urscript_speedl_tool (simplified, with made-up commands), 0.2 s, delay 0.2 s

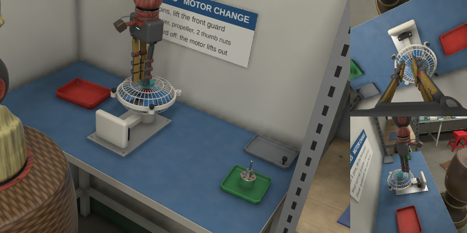R -40 580 1098, -1 100 1, -61 -1 79, 22. Base. Camera 1565, 5 54 84, 100 -9 0

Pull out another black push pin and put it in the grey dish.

speedl(in_tool([0.097, 0.127, 0.059, 0.02, -0.01, 0.09]), a=5)
rq_move(212)
set_base([0.000, 0.000, 0.00])
